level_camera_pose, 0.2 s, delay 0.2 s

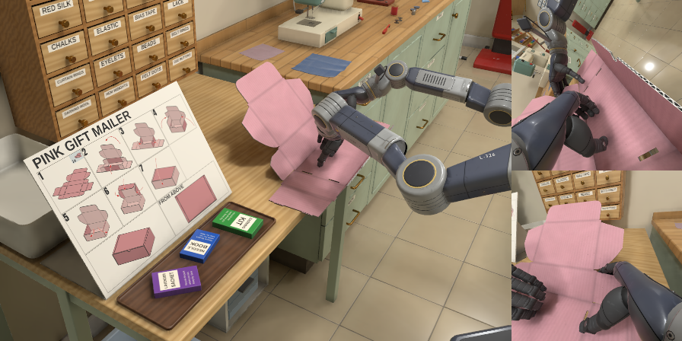R 222 718 1375, -43 72 -54, -85 -11 51, 91, tips 15 -5 124, 20 104 123, 4 98 126, -13 99 122, -28 97 106. L 190 736 1212, -25 95 17, -50 2 -86, 47, tips 14 -18 124, 19 -80 125, 4 -82 125, -12 -83 122, -28 -85 109. Base. Camera 1554, 0 54 84, 100 0 0
R555679594457572446415489551091t500500500i500500500m500500500r500500500l500500500 L547684553475595517450502414047t500500500i500500500m500500500r500500500l500500500 B500500500

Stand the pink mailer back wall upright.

R559682587449569448416475549086i501490503l500503499 L547688552475596515450500414054t502506501i502499500r500499500
